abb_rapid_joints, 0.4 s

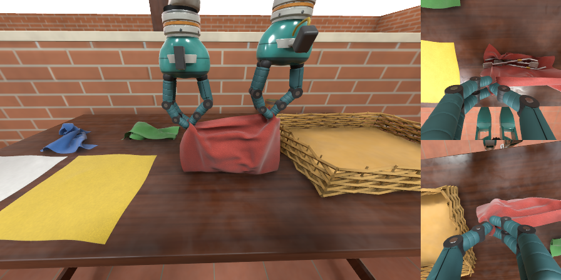R joints 94 51 -75 93 94 -87 -26, 491 -128 171, 0 0 -100, 4 100 0, 0, tips 0 -6 143, 12 6 145, -12 7 146. L joints 97 38 -79 86 -86 85 -25, 488 46 151, 0 0 -100, -4 -100 0, 0, tips 0 6 142, 12 -6 144, -12 -7 145. Torso joints 479. Base. Head 0 29. Camera 199 0 260, 88 0 -48, 0 -100 0
T_ROB_R: MoveAbsJ [93.6,50.6,-74.8,92.7,94.4,-87.4,-26.2], vmax, fine, tool0;
T_ROB_R: g_MoveTo 0.0;
T_ROB_R: Set_thumb [0.0,-5.9,143.4];
T_ROB_R: Set_index [11.5,5.7,145.2];
T_ROB_R: Set_middle [-11.5,6.6,145.8];
T_ROB_L: MoveAbsJ [96.7,38.4,-78.7,86.2,-86.1,84.7,-24.5], vmax, fine, tool0;
T_ROB_L: g_MoveTo 0.0;
T_ROB_L: Set_thumb [0.0,6.0,142.5];
T_ROB_L: Set_index [11.5,-6.2,144.5];
T_ROB_L: Set_middle [-11.5,-6.7,144.8];
Set_torso [479.0];
Set_base [0.0,0.0,0.0];
Set_head [0.0,28.7];

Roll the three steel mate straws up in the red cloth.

T_ROB_R: MoveAbsJ [93.3,51.5,-74.7,95.2,94.2,-87.3,-24.6], vmax, fine, tool0;
T_ROB_R: Set_thumb [0.0,2.1,139.4];
T_ROB_R: Set_index [11.5,-1.3,142.0];
T_ROB_R: Set_middle [-11.5,-1.5,142.5];
T_ROB_L: MoveAbsJ [96.6,39.2,-78.6,88.6,-86.3,84.6,-23.0], vmax, fine, tool0;
T_ROB_L: g_MoveTo 0.6;
T_ROB_L: Set_thumb [0.0,0.5,139.9];
T_ROB_L: Set_index [11.5,-1.4,142.5];
T_ROB_L: Set_middle [-11.5,-1.8,143.0];
